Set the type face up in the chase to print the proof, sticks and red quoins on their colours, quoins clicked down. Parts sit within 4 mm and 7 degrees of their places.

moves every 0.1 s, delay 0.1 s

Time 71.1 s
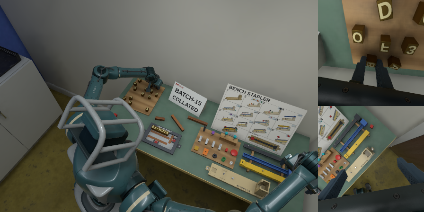C554 R631708320526595515548501412110e562692276 L501796504519594529417500556022e424720461

L500493500
L500486498500499500500e499489500
L502477491500495500500e499485500
L504473481500490500500
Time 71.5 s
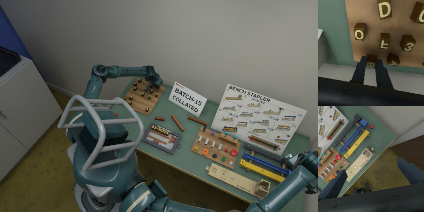C554 R631707320526595515548501412110e562692276 L501791503519594529416500554021e424716461

L507481465499482500500
L511491451499475500500
L514498439499468500500
L515499434500465501500e537491493
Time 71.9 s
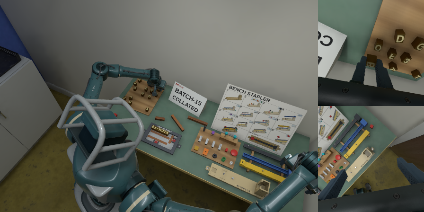C554 R631708320526595515548501412110e562692276 L506786484508594533403500523021e429712460

L515500432500464501500e543493490
L514500432500464500500e545496487
L514501432499463499500e546501484
L515501433499463500500e545503481
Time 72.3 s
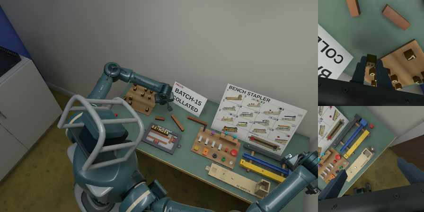C554 R631708320526595515548501412110e562692276 L512786456491594533404500472021e447710455

L515501432499463500500e547506477
L515500432500464500500e543506475
L515503434500465500500
L514505438500466500500
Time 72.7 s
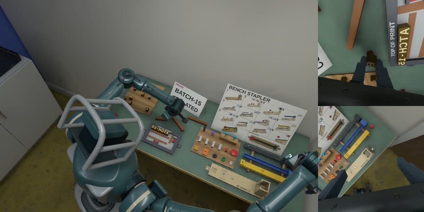C554 R631708320526595515548501412110e562692276 L518786427475594524431500428021e466713445

L511507449500472499500
L508507463500480499500
L504505481499489500500
L502503492499495500500
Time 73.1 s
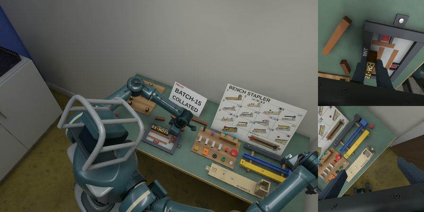C554 R631708320526595515548501412110e562692276 L521789411469594515455500410021e474718437

hold
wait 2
L500501501
L500504501
L499508501
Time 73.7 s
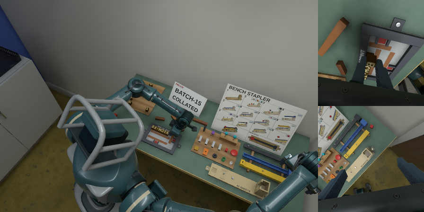C554 R631708320526595515548501412110e562692276 L522789411469594515457500410021e474719437

L499511501
L499512502e502502499
L499512502e501504499
L499509502e500503500
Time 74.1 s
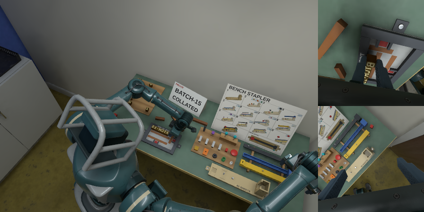C554 R631708320526595515548501412110e562692276 L521794411469594515456500410021e474720437

L499506502
L500503502
hold
hold
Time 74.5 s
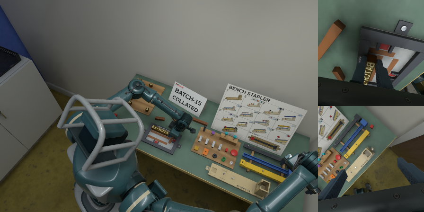C554 R631708320526595515548501412110e562692276 L521796411469594514456499410021e474721437

hold
L501500501501500500510
L501500501501500500506
hold
hold
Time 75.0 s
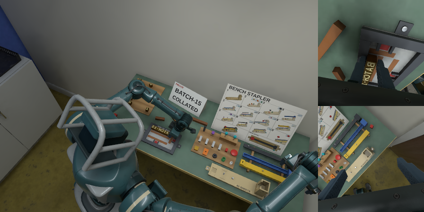C554 R631708320526595515548501412110e562692276 L521796412469594515456500410030e474721437

L500496501
L499489501500500499500
L496484508499499498500
L491482518499498498500
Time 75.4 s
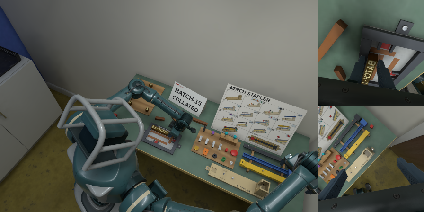C554 R631708320526595515548501412110e562692276 L521794412470594515456500410027e473719439

L485486533498495496507
L479493547497493494500
L474498558497492493500e448495534
L473500561497491492500e447496529
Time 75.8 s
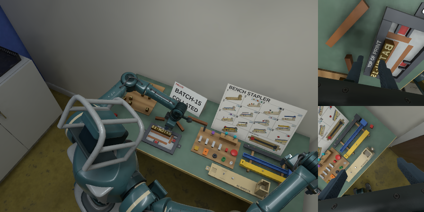C554 R631708320526595515548501412110e562692276 L514789428475596510464500407034e456716451

L472500562497491491500e444498525
L472500562497491491500e447500519
L472500564498491491500
L472501564498491492500
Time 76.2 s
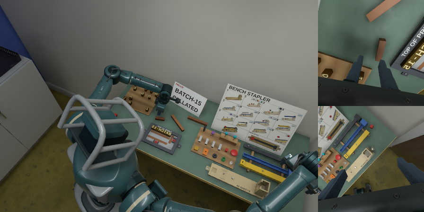C554 R631708320526595515548501412110e562693276 L502789454487599503476500403034e434716459

L474502560499491492500
L476505554499492493500
L482506541500494494500
L489504526500496496500e488502501
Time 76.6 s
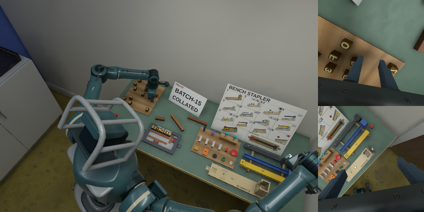C554 R631708320526595515548501412110e562692276 L491790478497600500488500401034e420719461

L494503514e495497499
Le499498500
L500501501500500500500
hold
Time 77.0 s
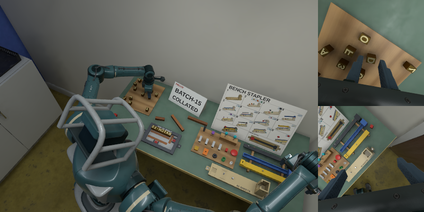C554 R631708320526595515548501412110e562692276 L489791483500600500490500400034e419719461

hold
hold
L499502499
L499505499500501500500
L499508499
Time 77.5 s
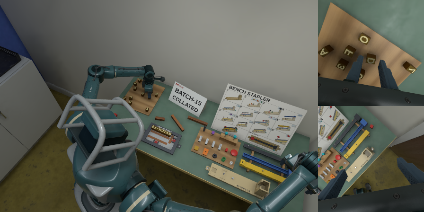C554 R631708320526595515548501412110e562692276 L489792483500600500490500400034e419719461

L500509500
L500509500
L500507500
L500504500
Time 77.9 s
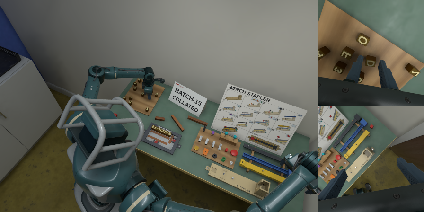C554 R631708320526595515548501412110e562692276 L489796483500600500490500401034e419721461

L500502500500500500466
hold
hold
hold
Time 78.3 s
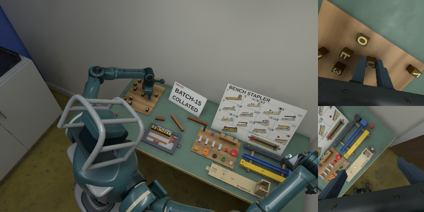C554 R631708320526595515548501412110e562692276 L489796483500600500490500401021e419721461

L501499500
L500493500
L500485499
L500477492500501500500
L501474481500503500500
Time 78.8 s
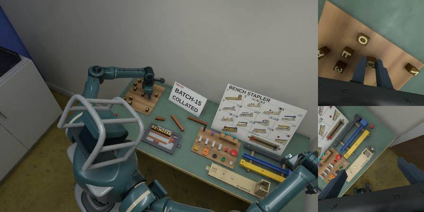C554 R631708320526595515548501412110e562692276 L489792483500600500490500401021e418719461

L502480464500505500500
L502490449500507500500e495493500
Re500501501 L503498439500509501500e499494501
L503500434500510500500e504496500
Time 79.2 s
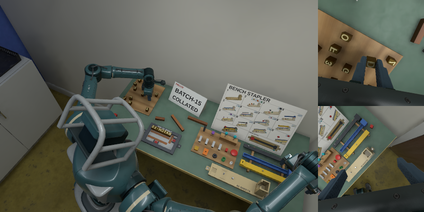C554 R631707320526595515548500412110e562692276 L490785466500600500481500402021e416716461

L503501432499510500500e509499500
L503500431499510500500e519498499
L503504431500510501500
L504505434500510501500
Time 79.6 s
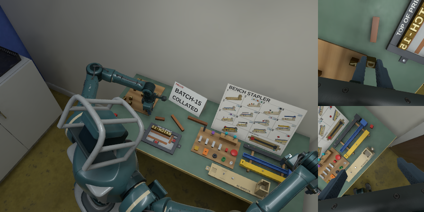C554 R631708320526595515548501412110e562693276 L491786438500600501467501405021e422715461

L503507445499508500500
L502508457499506500500
L501507474499504500500
L501504488
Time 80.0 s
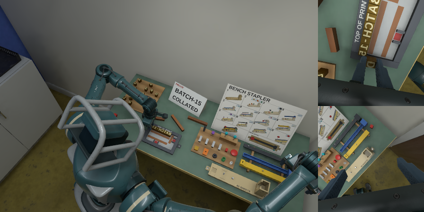C554 R631708320526595515548501412110e562692276 L492789416500600500457500410021e433717460

L500502496
hold
hold
hold
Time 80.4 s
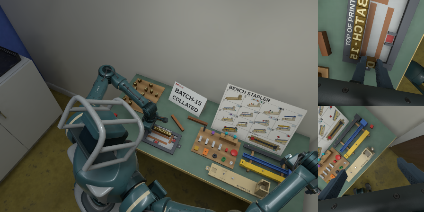C554 R631708320526595515548501412110e562692276 L492790414500600500457500410021e434717460

L500501501
L500504501
L499508501
L499511501
L499512501
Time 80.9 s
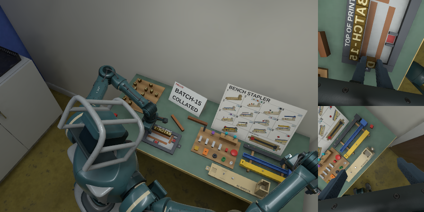C554 R631708320526595515548501412110e562692276 L492792415500600500457500410021e434718460

L498512501
L498509501
L499506501e500499500
hold
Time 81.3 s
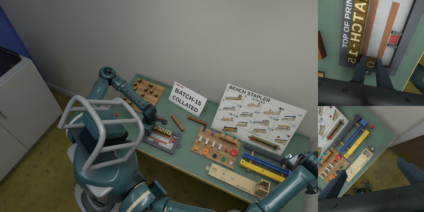C554 R631708320526595515548501412110e562692276 L492796415500600500457500410021e433721460

hold
hold
hold
L500500500500500500510
L500500500500500500506
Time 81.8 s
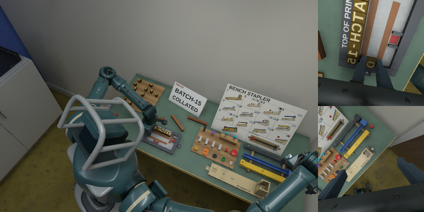C554 R631708320526595515548501412110e562692276 L492797415500600500457500410021e434720460

hold
hold
L500499501
L500493501
L499487504
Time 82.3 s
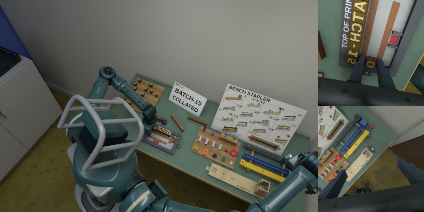C554 R631708320526595515548501412110e562692276 L491796415500600500457500410027e433720460

L495482514
L490482528500499500503
L485488544
L482495557500498500500
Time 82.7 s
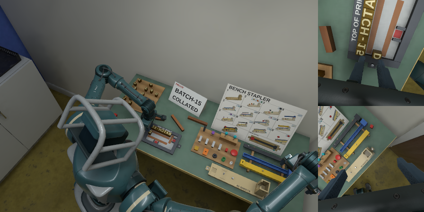C554 R631708320526595515548501412110e562692276 L489789423500600500457500410030e422717461

L479500563500497500500e456498499
L479500564
L479500566501498500500
L479500566501497500500
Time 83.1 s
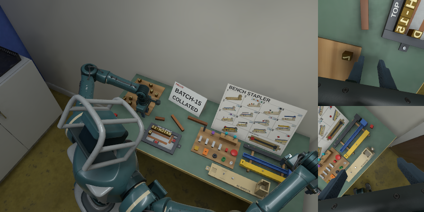C554 R631708320526595515548501412110e562692276 L481789446500600499460500408030e409716460

L478500566500497500500
L478500566500498500500
L479501566501498500500e496500499
L480502563501498500500e501498500
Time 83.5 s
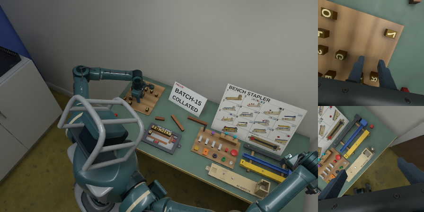C554 R631708320526595515548501412110e562692276 L471789477500600499464499407030e399718459

L482503557501498500500
L486505546
L491505529501499500500
L496503515
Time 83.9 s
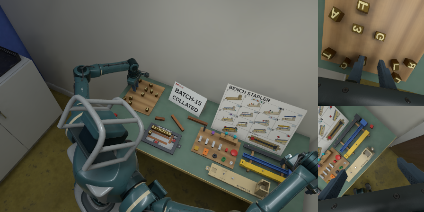C554 R631708320526595515548501412110e562692276 L464791499500600500466500406030e402719459

L499501505
hold
hold
L501503499
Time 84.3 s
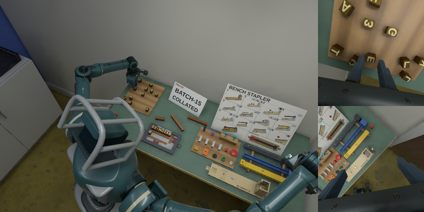C554 R631708320526595515548501412110e562692276 L463791502500600500466500406030e402719459

L501505499
L501508499
L501510500
L500510500
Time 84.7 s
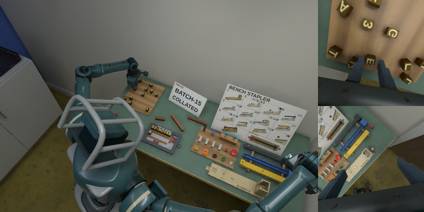C554 R631708320526595515548501412110e562692276 L463794501500600500466500406030e403720460

L500507500
L500504500
L500502500500500500470
hold
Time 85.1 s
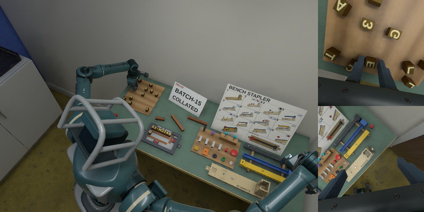C554 R631708320526595515548501412110e562692276 L463796501500600500466500406028e403721460

hold
hold
L500499500
L500493500
L500486499
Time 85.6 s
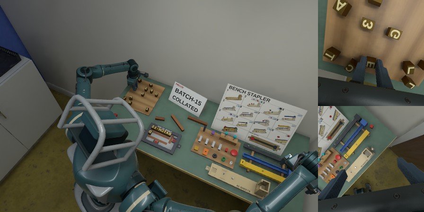C554 R631708320526595515548501412110e562692276 L463796501500600500466500406021e403720460

L503478492
L506474482
L513479466500502500500e493490498
L518490452
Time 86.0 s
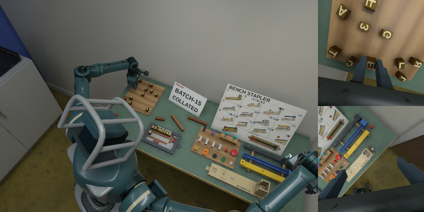C554 R631708320526595515548501412110e562692276 L465788498500600501467501406021e401718459

L522497442499502501500
L523500437499502501500
L524500435499503500500
L524500434e516495503
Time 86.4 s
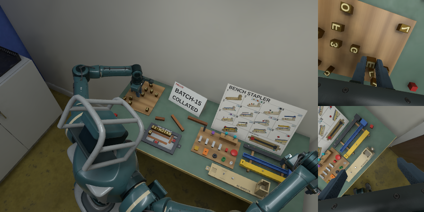C554 R631708320526595515548501412110e562692276 L474786472500600500463500407021e402717459

L524500435499502500500
L525500434500502500500
L524501435500502500500
L524501436499502500500
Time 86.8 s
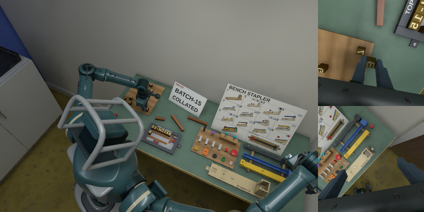C554 R631708320526595515548501412110e562692276 L485786445500600501460501408021e414715461

L523504437499503500500e547498499
L522506441e549499496
L517508454e543502493
L512508468499501500500
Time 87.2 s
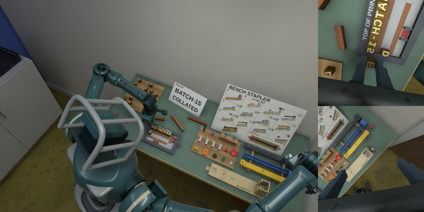C554 R631708320526595515548501412110e562692276 L494787419500600500457500410021e434715459

L506506484
L503502495
hold
L500500500
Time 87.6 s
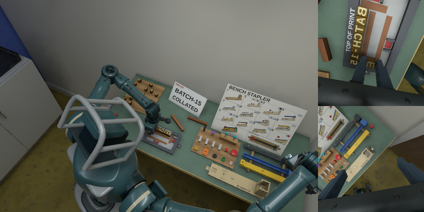C554 R631708320526595515548501412110e562692276 L496790413500600500457500410021e438716459

hold
hold
L500502500
L500504500
L499508500
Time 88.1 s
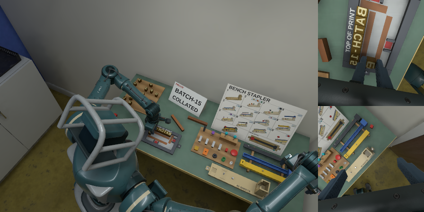C554 R631708320526595515548501412110e562692276 L496790413500600500457500410021e438717459

L499511500
L499513500
L498512501
L498509501
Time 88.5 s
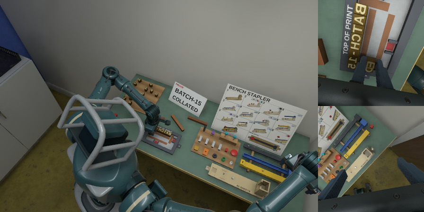C554 R631708320526595515548501412110e562692276 L496795413500600500457500410021e438720459

L499505501
hold
hold
L500501500500500500510
L500501500500500500506
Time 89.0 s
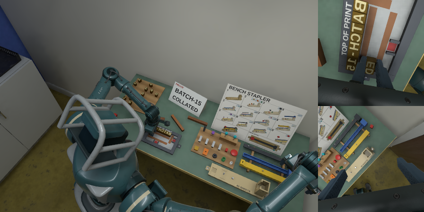C554 R631708320526595515548501412110e562692276 L495797413500600500457500410021e438720459

hold
hold
L500499500
L499493500
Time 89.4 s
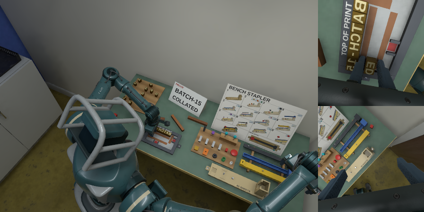C554 R631708320526595515548501412110e562692276 L495797413500600500457500410027e438720459

L499486503501501500500
L496480514501502502500
L494479527502502504507
L489486544503503506500e478487504
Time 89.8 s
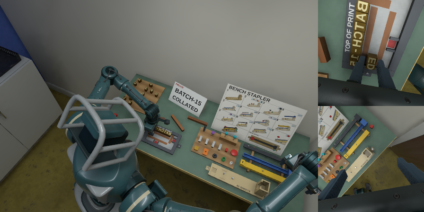C554 R631708320526595515548501412110e562692276 L494791417498600501455500411029e434716459

L486494557504504507500e475491504
L484499565504504508500e476494503
L484500567505505508500
L484500567506505508500
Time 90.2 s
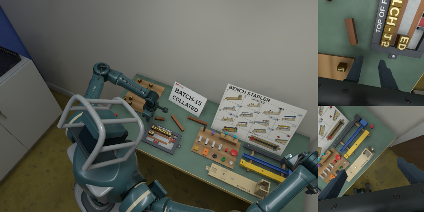C554 R631708320526595515548501412110e562692276 L488788441488599506450500413034e424714461

L483500568506505509500
L483501568506505509500
L483501569506505508500e498498500
L484500567506506508500
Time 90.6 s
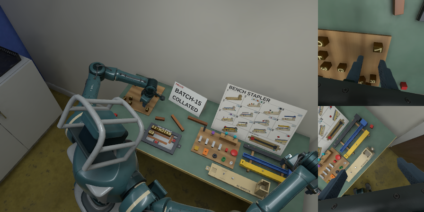C554 R631708320526595515548501412110e562692276 L482788466478597514445500417034e421714461

L484499568507506508500
L484500568507505508500
L484501568507505508500
L485503565507505507500e518506499
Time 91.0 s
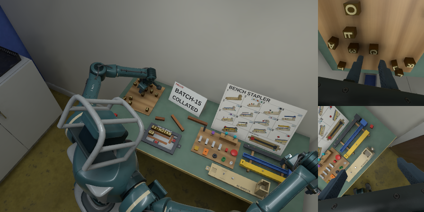C554 R631708320526595515548501412110e562692276 L475788494469592524439500421034e423714461

L486504560507505506500e519506498
L490504547506504505500
L494504532504503504500
L498502516
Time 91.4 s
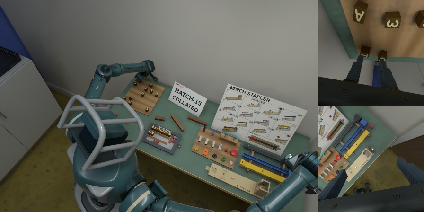C554 R631708320526595515548501412110e562692276 L469790520462586533434500425034e432718460

L500501505
L501500501
hold
hold
